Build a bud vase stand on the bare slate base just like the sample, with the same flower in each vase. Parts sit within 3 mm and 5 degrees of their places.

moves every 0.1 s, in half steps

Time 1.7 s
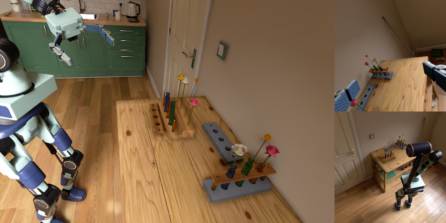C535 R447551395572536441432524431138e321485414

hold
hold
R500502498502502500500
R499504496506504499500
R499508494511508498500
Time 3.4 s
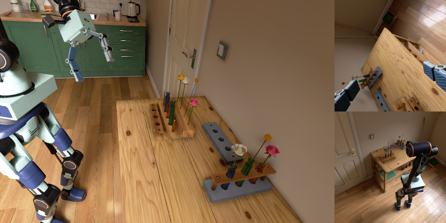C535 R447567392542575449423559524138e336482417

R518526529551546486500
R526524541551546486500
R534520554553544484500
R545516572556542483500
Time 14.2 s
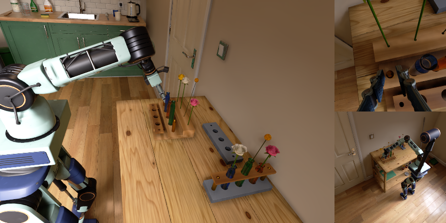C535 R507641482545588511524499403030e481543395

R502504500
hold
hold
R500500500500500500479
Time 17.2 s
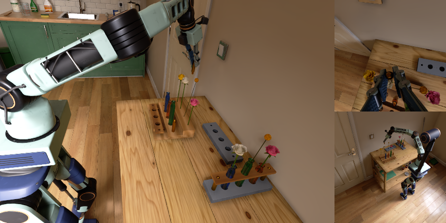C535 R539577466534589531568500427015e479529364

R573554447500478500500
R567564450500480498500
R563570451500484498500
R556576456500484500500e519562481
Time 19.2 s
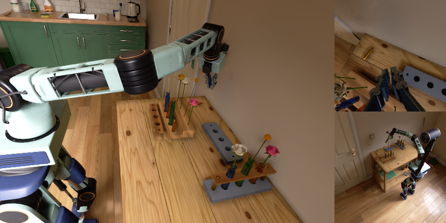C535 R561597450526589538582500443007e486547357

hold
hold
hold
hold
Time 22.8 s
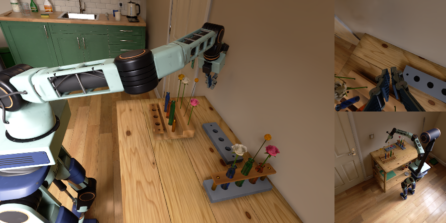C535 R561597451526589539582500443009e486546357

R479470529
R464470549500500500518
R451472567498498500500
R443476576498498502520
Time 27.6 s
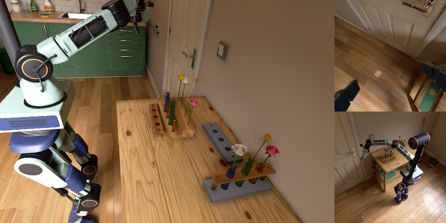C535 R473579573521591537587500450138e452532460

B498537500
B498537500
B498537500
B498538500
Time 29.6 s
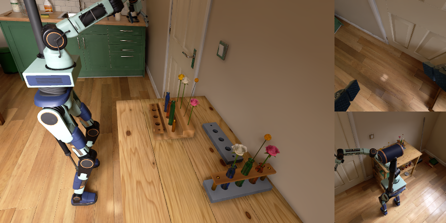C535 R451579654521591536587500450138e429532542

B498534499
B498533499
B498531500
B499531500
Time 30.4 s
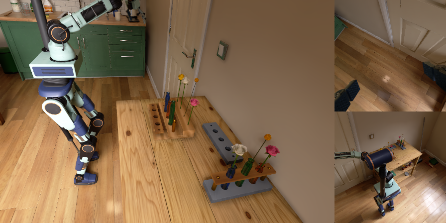C535 R443579681521591536587500450138e421532568

B499523500
B499521500
B499519500
B499518500
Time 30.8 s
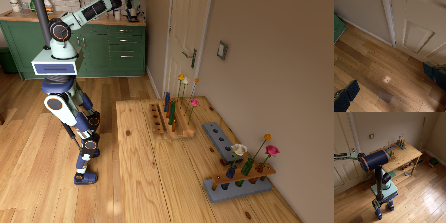C535 R441579690521591536587500450138e419532577

B499517500
B499514500
B499512500
B499510500
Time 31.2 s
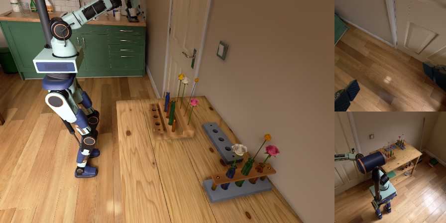C535 R439579695521591536587500450138e417532584

B499509500
B500507500
B500504500
B500502500
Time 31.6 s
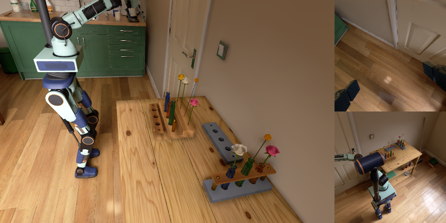C535 R438579699521591536587500450138e416532587

hold
hold
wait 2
R502500498
R508502489498500500500
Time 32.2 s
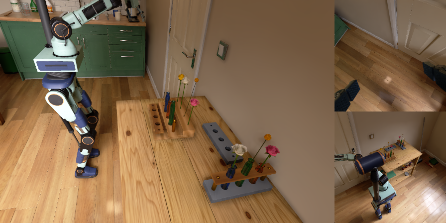C535 R439579698521591536587500450138e416532587

R516504476494498497500
R524508463492498497500
R532510453490498496500
R541512438487498496500
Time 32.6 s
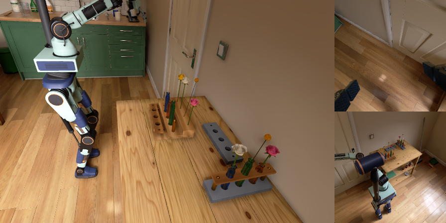C535 R443581691523592532587495451138e419531582

R547514423482498497500e514484462
R551518409480498497500e515480456
R554522393476498496500e517482446
R555526373472496497500e518482440
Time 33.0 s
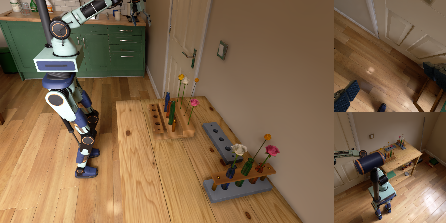C535 R455585671526595519588485454138e423527571

R553528361469496501500e515482435
R552530342467498503500e512478429
R546532327465500506500e508478424
R537532311462500510500e503476419
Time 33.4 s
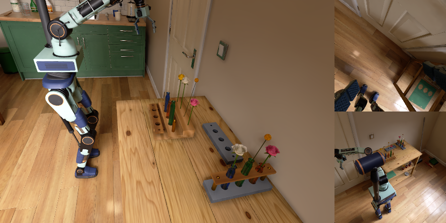C535 R467592632523597493589476462138e426522555

R525530297459500514500e497476416
R508528291461502518500e491476416
R495524284462504524500e484474414
R480520284463506526500e477474417
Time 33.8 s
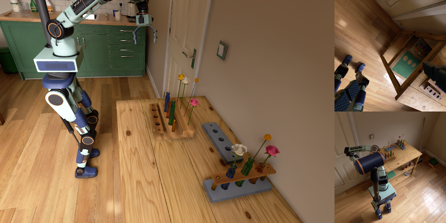C535 R469598592512595470592478467138e424516534

R470518286469508529500e469472416
R462514299477510529500e461472419
R459510317486512524500e451470425
R459512329493512519500e444468430
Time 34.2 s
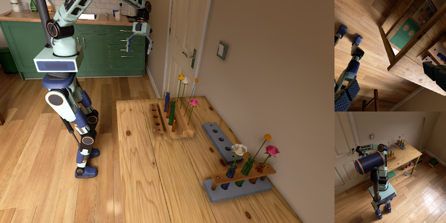C535 R460602543490588454593492463138e414509516

R461512344498514514500e439468437
R459514354503516509500e432468446
R456514361505516505500e428468456
R450512370508516503500e427468464
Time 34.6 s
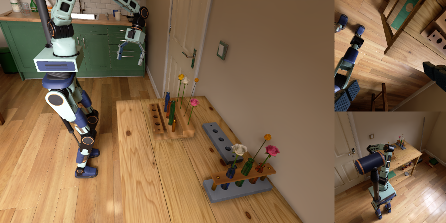C535 R451605511479589459588499453138e399502503

R447512380508516501500e428470472
R439512387506516499500e430472481
R432510396506516499500e431472489
R427510403504514499500e434474495
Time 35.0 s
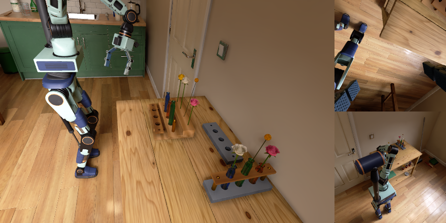C535 R439607489476591466583501444138e383496498

R427510415505514497500e441478501
R425510423505514497500e444478507
R428506434503514496500
R430506444502514498500
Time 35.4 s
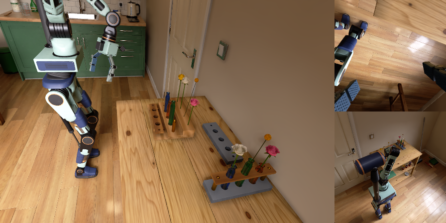C535 R423609472475593472576501435138e371491499

R433506451502512498500
R436506457500510498500
R443504466500510498500
R452502474500508498500
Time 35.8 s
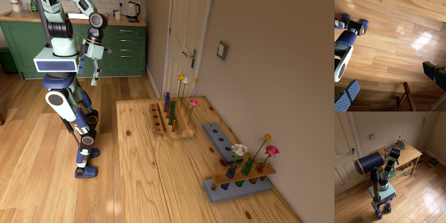C535 R407611461474594476570501428138e363488502

R459502477500506498500
R466502484500506498500
R476502488
R483500493500504500500
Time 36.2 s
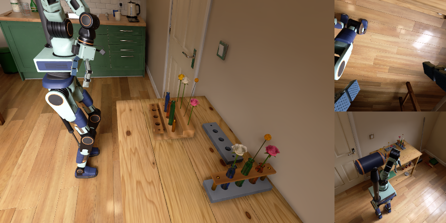C535 R401611458475594477567500426138e360487504

R492500497
hold
R500500500
hold
hold
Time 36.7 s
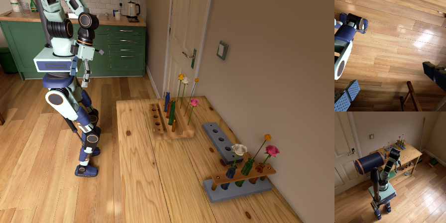C535 R400611458474594478566500425138e359487504

B502500501
B508501506
B517501514
B527502522
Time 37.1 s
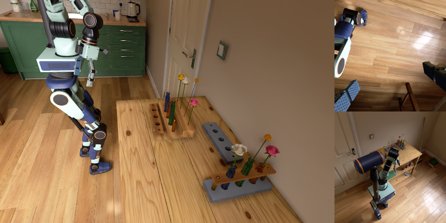C535 R405611460475594477568500427138e363487506

B537503529
B545505535
B552506540
B557506545
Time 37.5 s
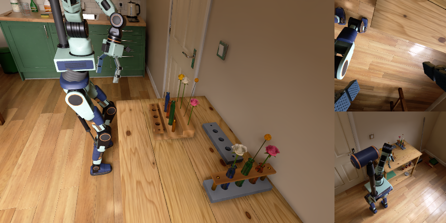C535 R435611475478594474576500435138e384487514

B561506548
B564507551
B566508553
B566508553
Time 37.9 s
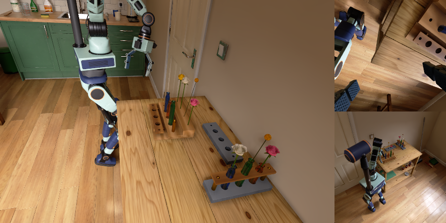C535 R470611500482594471586500448138e414487530

B565508552
B564507550
B560507547
B554506543
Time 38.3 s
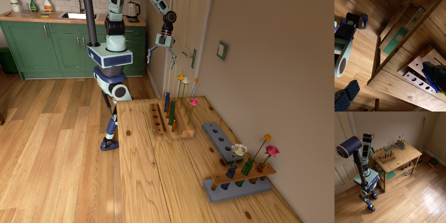C535 R500611530487594468592500462138e441487551

B547505538
B541504533
B532503526
B523502519
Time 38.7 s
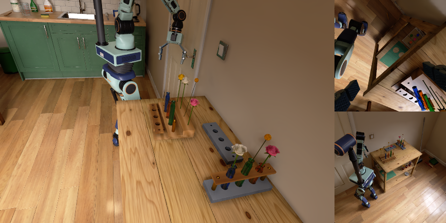C535 R515611548489594467595500470138e456487567

B515501511
hold
hold
B500500500
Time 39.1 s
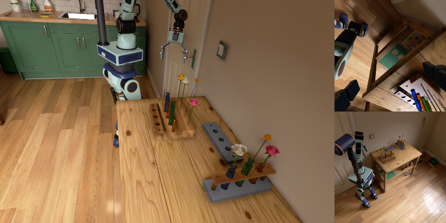C535 R518611552490594467596500472138e459487570

R500502500
R502506502e500506500
R500514500e500514500
R500520500e500522500
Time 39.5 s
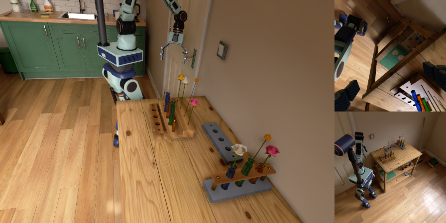C535 R518613553490594467596500472138e459489570

R500526500e500526502
R500530500e500532502
R500536500e500538500
R500544500e502542498
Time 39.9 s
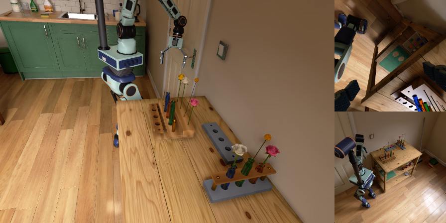C535 R518621553490594467596500472138e459496570

R500548500e505544495
R500548500e505544495
R500544500e502542498
R500542500e502542500
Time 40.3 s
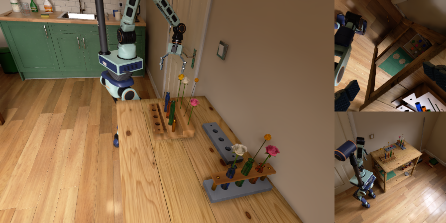C535 R518631553490594467596500472138e460505570

R500542500e500542500
R500540500e500540502
R500540500e500540502
R500542500e500542500
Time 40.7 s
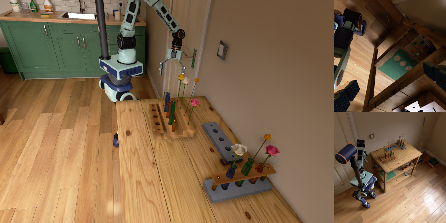C535 R518641553490594467596500472138e460514570

R500540500e500542500
R500540500e500540500
R500540500e500540500
R500540500e500540502
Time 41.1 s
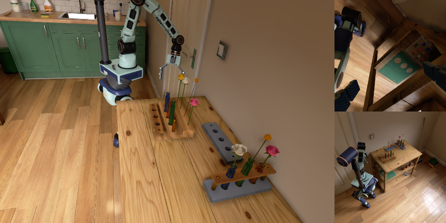C535 R518650553490594467596500472138e460523570

R500538500e498540502
R500540500e500542500
R500540500e500540500
R500540500e500540500
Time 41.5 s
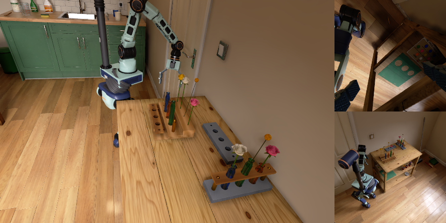C535 R518658553490594467596500472138e460532570

R500538500e500538500
R500540500e500540500
R500542500e502540500
R500542500e502542500
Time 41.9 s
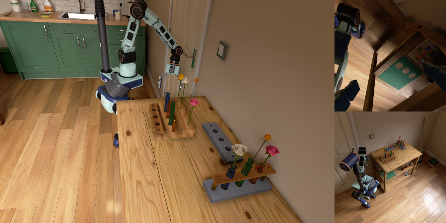C535 R518667553490594467596500472138e460541570

R500538500e500540500
R500536500e498538500
R500538500e500540500
R500538500e500540502
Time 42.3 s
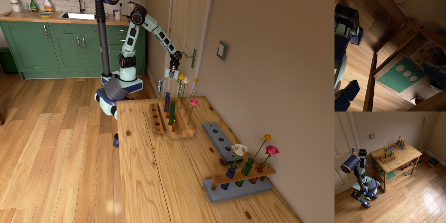C535 R518676553490594467596500472138e460550570

R500540500e500540500
R500540500e500540500
R500540500e500540500
R500540500e500540500
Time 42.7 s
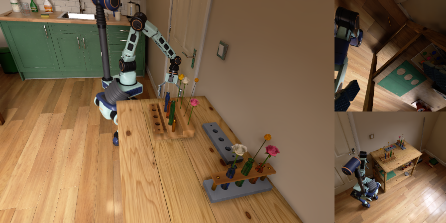C535 R518685553490594467596500472138e460558570

R500540500e500540500
R500538500e500538500
R500538500e500538500
R500538500e500538500
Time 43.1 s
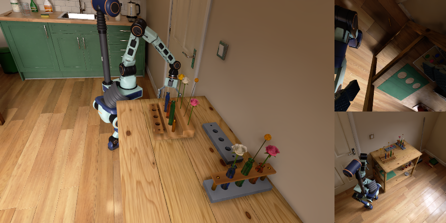C535 R518693553490594467596500472138e460567570

R500540500e500538500
R500540500e500540502
R500538500e498540502
R500538500e500540500
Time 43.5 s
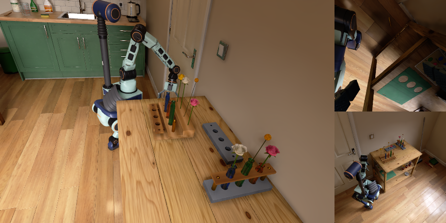C535 R518702553490594467596500472138e460576570

R500540500e500540500
R500536500e498538502
R500528500e493536505
R500522500e493530505
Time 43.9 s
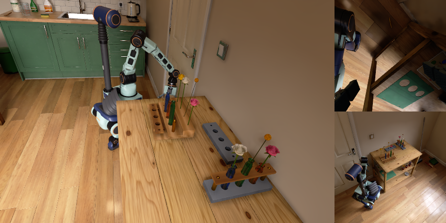C535 R518709553490594467596500472138e459584570

R500516500e497520504
R500510500e500510500
hold
hold
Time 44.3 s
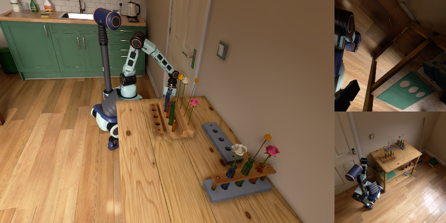C535 R518711553490594467596500472138e459587571

R500518500500500500496
R502536500500500500488
R506558499
R508578499500500500485
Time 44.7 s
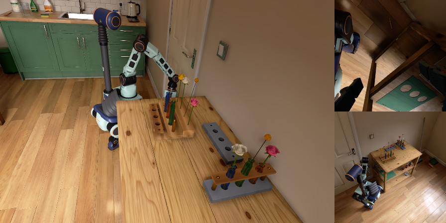C535 R519721553490594467596500472125e464590566

R508594499
R509600497500500498485
R509600497
R510602500500500498485
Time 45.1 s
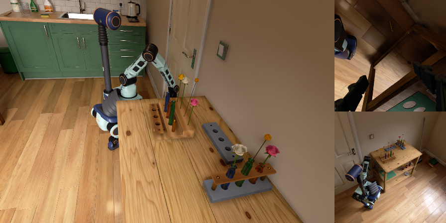C535 R521743552490594468596501471104e480602558

R510602500502498498500e570570471
R511600498502498498485e563574474
R511602498e564576482
R510602500500500498485e561580488
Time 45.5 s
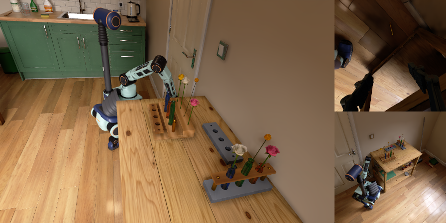C535 R523766552490594469596501472084e496618553

R509602497e554582491
R511602498500500498485e550586494
R511604498e545588495
R510604500503498496485e539590496
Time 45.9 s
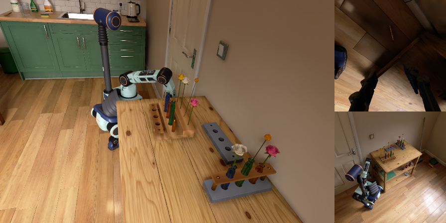C535 R525789552490594469596501472063e507638551

R510602500e533590499
R511600498500500498485e528592503
R511602498e522598502
R512600500500500498492
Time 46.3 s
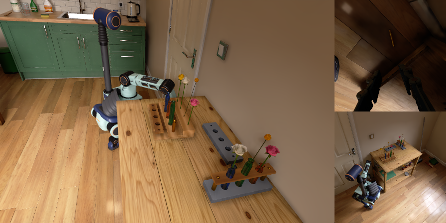C535 R527809551490595469596501472044e514659551

R512598500
R512592500
R512586502
R510582502
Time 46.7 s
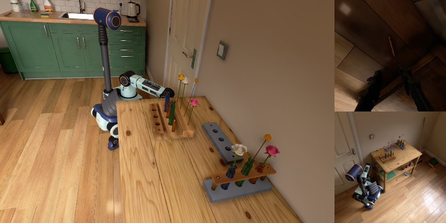C535 R529832552490595470596501471041e516679554

R510580502
R512572502500498498500
R510554502e487556504
R506536501e489534502
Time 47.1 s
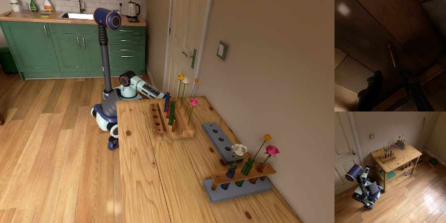C535 R531846552490595470596501472041e514695557

R504516499e496516501
Re500504502
hold
hold
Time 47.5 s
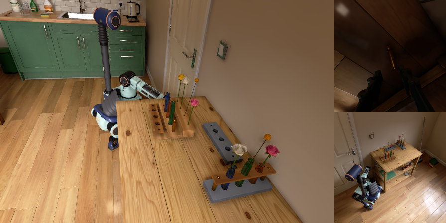C535 R531847552491595470596500472041e513697558

R503514505
R511528510
R514540512502502500500
R515546508
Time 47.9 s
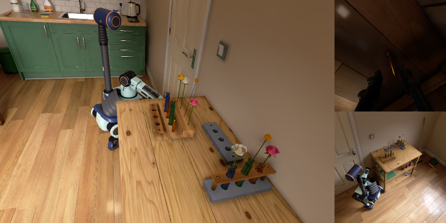C535 R533854554490595471596501471041e512704560

R506548499500502498500
R501546492
R499538492
R499530492
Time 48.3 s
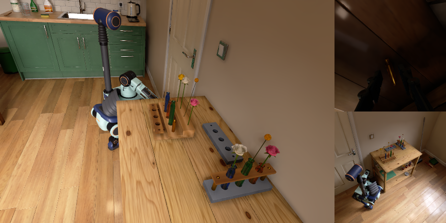C535 R534863552490595471595501470041e507715562

R499520494
R499510496
R500504498
hold
